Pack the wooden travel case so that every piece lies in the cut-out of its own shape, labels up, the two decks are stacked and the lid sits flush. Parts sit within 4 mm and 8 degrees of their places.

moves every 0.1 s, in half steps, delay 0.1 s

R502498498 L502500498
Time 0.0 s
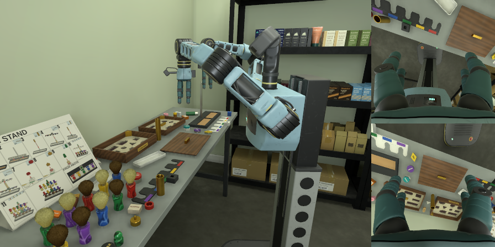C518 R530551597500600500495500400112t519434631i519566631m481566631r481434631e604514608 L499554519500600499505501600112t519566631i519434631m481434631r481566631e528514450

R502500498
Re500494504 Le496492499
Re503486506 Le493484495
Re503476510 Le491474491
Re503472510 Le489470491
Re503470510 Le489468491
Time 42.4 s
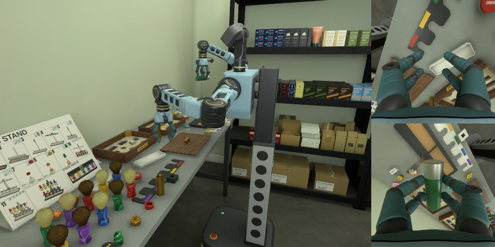C518 R530552691500600501550501413028t519479631i519523631m481523631r481478631e598530703 L474601518500600500402500479038t519527631i519473632m481473632r481527631e525557462

R459594410496464499500
R446606422496466500500
R437612431498466500500
R426612439498468500500e427480495
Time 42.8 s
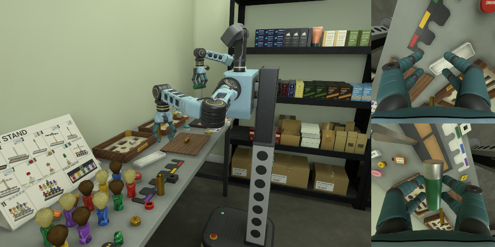C518 R523566678500600501565500424028t519479631i519523631m481523631r481478631e594529703 L474601518500600500402500479038t519527631i519473632m481473632r481527631e525557462

R419610443498468500500e412478489
R409606451498470502500e401482484
R402602458498470502500e393490479
R397600464498470502500e388500473
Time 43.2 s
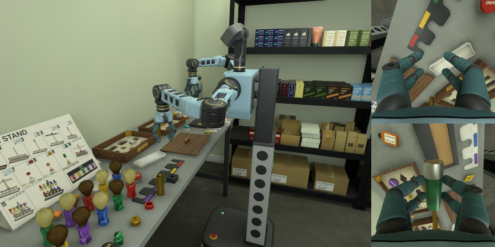C518 R508585668501600500578499438028t519479631i519523631m481523631r481478631e577525700 L474601518500600500402500479038t519527631i519473632m481473632r481527631e525557462

R391596469498472502500
R388594473498472502500
R384588478499474504500
R387582482499476504500
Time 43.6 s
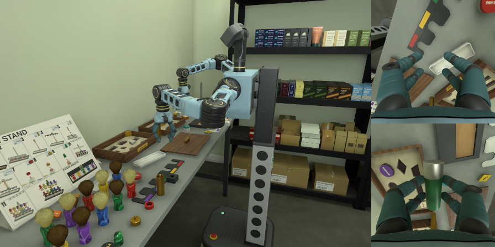C518 R493597665502600500586498448028t519479631i519523631m481523631r481478631e563526696 L474601518500600500402500479038t519527631i519473632m481473632r481527631e525557462

R396576487500478504500
R414562490500482504500
R435546494500486504500
R459528495
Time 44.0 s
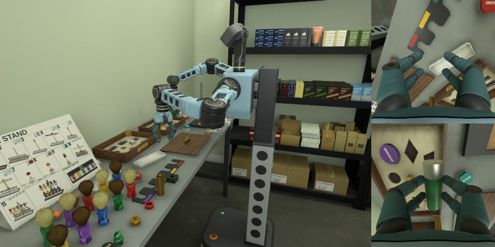C518 R476609662501600500591499459028t519479631i519523631m481523631r481478631e545533688 L473601518500600500402500479038t519527631i519473632m481473632r481527631e526557462

hold
hold
hold
hold
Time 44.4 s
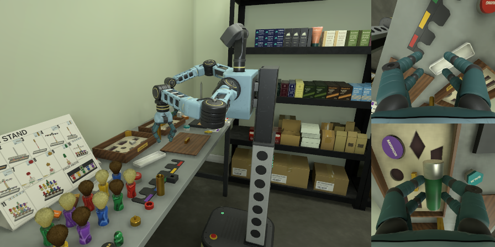C518 R473611662500600500592500461028t519479631i519523631m481523631r481478631e543535686 L474601518500600500402500479038t519527631i519473632m481473632r481527631e526557462

hold
hold
R504500503
R505500505 L502498504
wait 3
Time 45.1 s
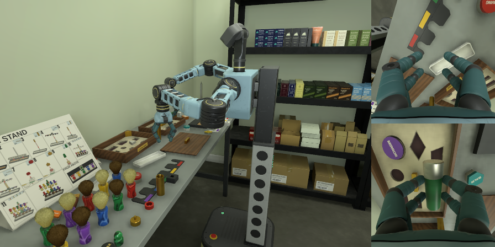C518 R473611662500600500592500461028t519479631i519523631m481523631r481478631e543535686 L474601518500600500402500479038t519527631i519473632m481473632r481527631e525557462

hold
hold
B501504500
B504512500
B507522500
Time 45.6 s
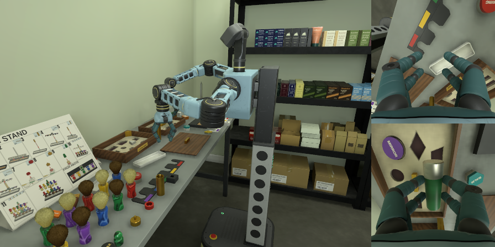C518 R473612662500600500592500461028t519479631i519523631m481523631r481478631e543535686 L473601518500600500402500479038t519527631i519473632m481473632r481526631e525557462

B510531500
B512539500
B515547500
B517553501
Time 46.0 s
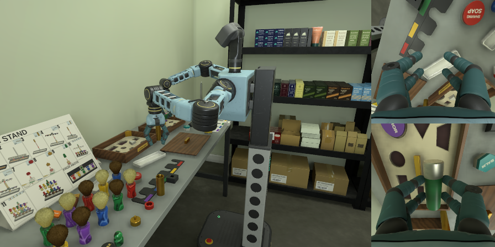C518 R464612651500600500592500461028t519479631i519523631m481523631r481478631e535535676 L464601507500600500402500479038t519527631i519473632m481473632r481527631e517557453

B519558501
B520562500
L502500498 B521564500
B521565500
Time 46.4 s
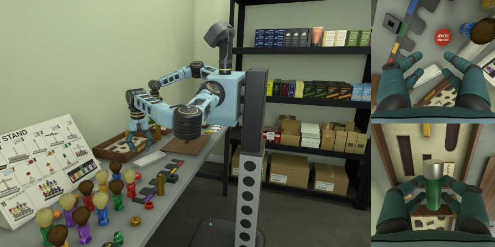C518 R448612631500600500592500461028t519479631i519523631m481523631r481478631e520535658 L448601487500600500402500479038t519527631i519473632m481473632r481527631e502557434

B520565501
B520564500
B519560501
B518555500
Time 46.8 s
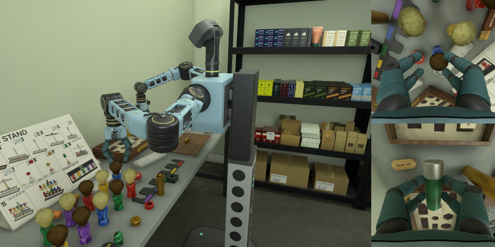C518 R430611609500600500592500461028t519479631i519523631m481523631r481478631e502535636 L430601464500600500402500479038t519527631i519473632m481473632r481527631e484557412

B516549501
B514542500
B511534500
B508525500
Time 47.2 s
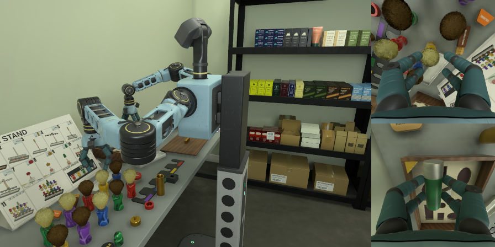C518 R415612592500600500592500461028t519479631i519523631m481523631r481478631e486535616 L416602447500600500402500479038t519527631i519473632m481473632r481527631e468557392

B505516500
hold
hold
hold
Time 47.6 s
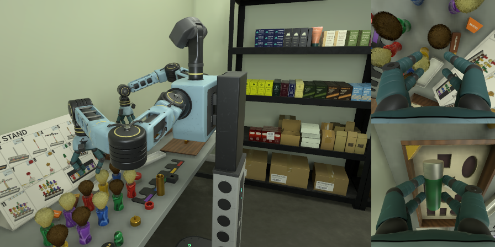C518 R413612588500600500592500461028t519479631i519523631m481523631r481478631e483535613 L413602444500600500402500479038t519527631i519473632m481473632r481527631e465557388

R496494486 L482500502 B500501500
R483490464 L457504497
R468484433 L425512497
R455482413 L407520499
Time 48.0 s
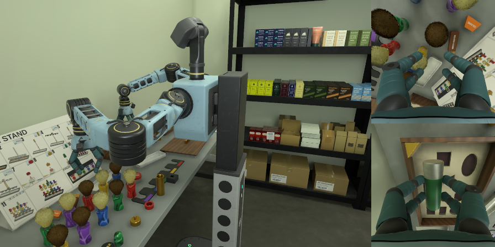C518 R411610584500600500592500461028t519479631i519523631m481523631r481478631e480535610 L409602444500600500402500479038t519527631i519473632m481473632r481527631e462554389

R447484396 L410542503
R444488386 L424562503
R443498384 L448570502
R448508389 L468564500
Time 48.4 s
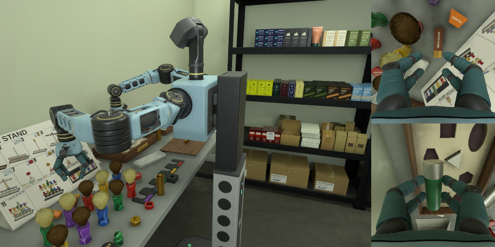C518 R402609568500600500592500461028t519479631i519523631m481523631r481478631e471536598 L396610444501600500402501479038t519527631i519473632m481473632r481527631e453549393

R459530412 L484542500
R472546439 L494522501
R486556467500502502500 L500508502500502502500
R494554487
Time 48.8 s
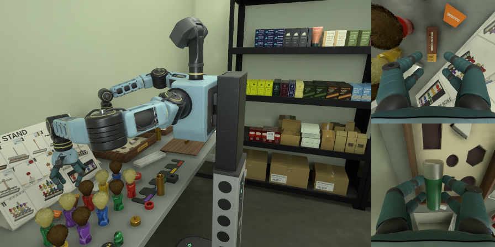C518 R397613556501600500592500461028t519479631i519523631m481523631r481478631e465540588 L393615444500600500402500479038t519527631i519473632m481473632r481527631e451549395

R500538496
hold
hold
hold
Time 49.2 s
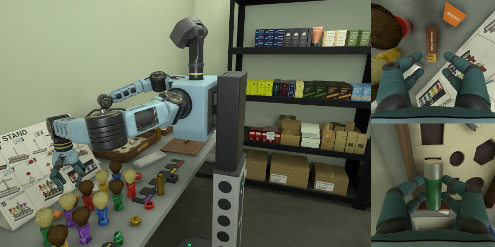C518 R396619555500600500592500460028t519479631i519523631m481523631r481478631e464544585 L393616444500600500402500480038t519527631i519473632m481473632r481527631e451549394

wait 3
L502496502
R504496501 L502496504
hold
hold
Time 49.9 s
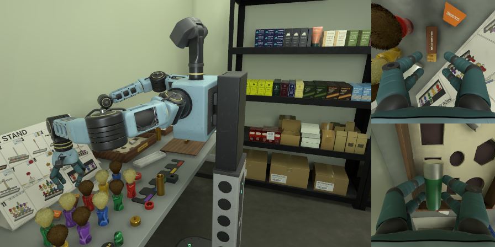C518 R396619555500600500592500460028t519479631i519523631m481523631r481478631e464544585 L393616444500600500402500480038t519527631i519473632m481473632r481527631e451549394

L504498501
hold
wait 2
R502508502503498506500 L506512499501500496500
R504516500503498512500 L508526497501500494500
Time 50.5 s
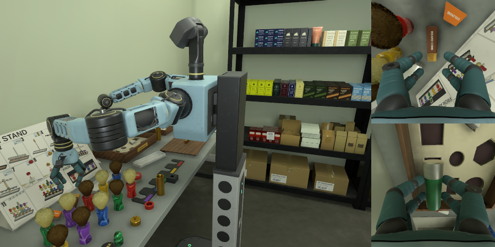C518 R396619555500600500592500460028t519479631i519523631m481523631r481478631e464544586 L393615444500600500402500480038t519527631i519473632m481473632r481527631e451549395

R504526500506498517500 L506540497503500490500
R506528497506498519500 L503546496503500488500
R506526497506498515500 L502546498
R504524500 L502544498
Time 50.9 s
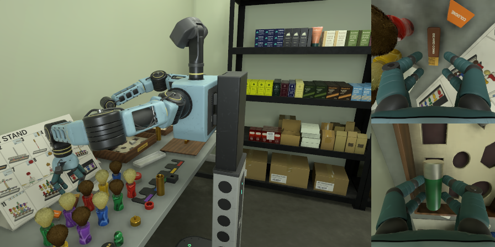C518 R396624555490599504592510462028t519479631i519523631m481523631r481478631e465543588 L394623444507600501402507480038t519527631i519473632m481473632r481527631e448549396

R504520500 L501540492500500498500
R504516500t500507498i500488496m500489497r500512496 L504536485
R502512500t500502499i500496499m500496499r500504499 L504530481
R502508502t500499500i500501500m500501500r500499500 L506524479
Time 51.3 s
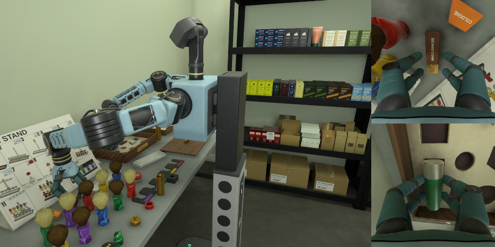C518 R396626555489599505592512462028t519478631i519523631m481523631r481478631e465544588 L394628442508600501402508480038t519527631i519473632m481473632r481527631e447549397

Rt500497500i500503500m500503500r500497500 L506518483
Rt500497500i500503500m500503500r500497500 L506514487
L505508491
Ri500502500m500501500 L503504496
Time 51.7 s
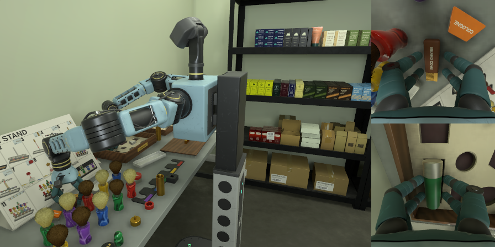C518 R396627555489599505592512462034t519475631i519525631m481526631r481475631e465545588 L394631440508600502402508480038t519527631i519473632m481473632r481527631e448550396

Ri500502500r500499500
Ri500502500 Lt500494500i500506500m500506500r500494500
Ri500502500
Ri500502500 L502500502t500494500i500506500m500506500
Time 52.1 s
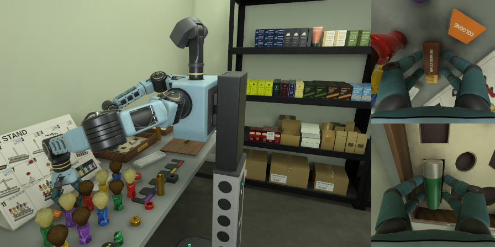C518 R396627555489599505592512462036t519475631i519527631m481526631r481475631e465545588 L394632439508600501402508480030t519523631i519476632m481476632r481523631e448550396

Lt500494500i500506500m500506500r500494500
Lt500494500i500506500m500506500r500494500
Lt500498499i500503499m500503499r500497499
Lt500495498i500509497m500509497r500492497
Lt500491496i500516494m500515494r500486494
R502498500 Lt500488496i500518493m500518493r500483493
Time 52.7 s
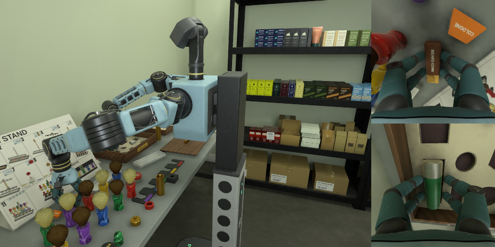C518 R396627555489599505592512462037t519475631i519528631m481526631r481474631e465545588 L394632439508600501402508480024t519519631i519480631m481480631r481520631e448550396

R502482500
R502460502
R504434503498498496500t500499500i500499500r500499500
R507420507497492490500e504466501
R508428513497482488500e504474503
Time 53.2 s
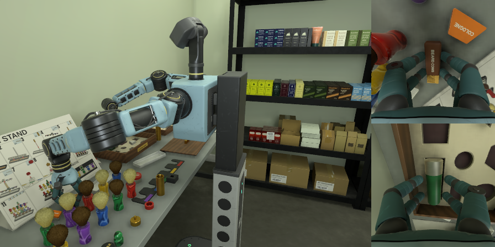C518 R396623555489599504592512462037t519475631i519528631m481526631r481474631e465543588 L394632439508600501402508480023t519519631i519480631m481480631r481519631e448550396

R511448521496472486500t500494500i500504500m500505500r500495500e502486504
R512470529496462484500r500495500 L502494504
R514486535496454486500 L501488508
R515496537497450490500 L500480514
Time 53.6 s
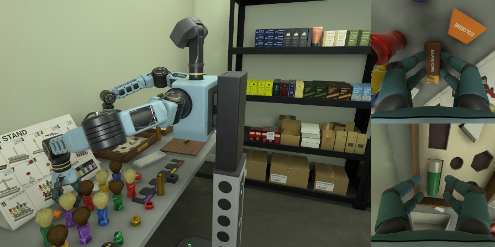C518 R397613558497600501597504476045t519469631i519530631m481530631r481470631e466539590 L394632439508600501402508480023t519519631i519480631m481480631r481519631e448550396

R516502534497448494500 L500474520
R516504534500452498500 L501468522
R516506532500454500500 L501460522
R513504527500464500500 L502454518500500502500
